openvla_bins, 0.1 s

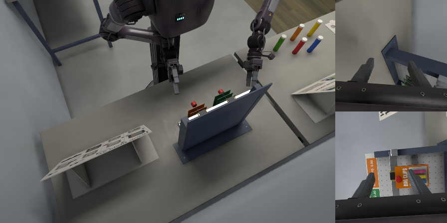R 40 -110 957, 15 85 -51, 4 51 86, 68. L 419 -138 1082, -8 99 13, -4 13 -99, 70. Base. Camera 1828, 0 -44 -90

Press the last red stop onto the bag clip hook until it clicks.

done
